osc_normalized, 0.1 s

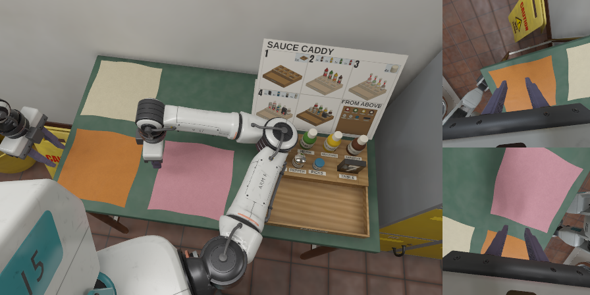R 413 -176 931, 4 10 -99, -94 33 0, 45. L 530 108 929, -8 -10 -99, 80 -61 0, 49. Base. Camera 13 -212 1838, 36 -15 -92, -36 -93 1

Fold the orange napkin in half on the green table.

[0.041, 0.125, -0.021, 0.019, -0.002, -0.060, 0.30, 0.030, -0.010, -0.069, 0.000, 0.012, 0.046, 0.30, 0.000, 0.000, 0.000]
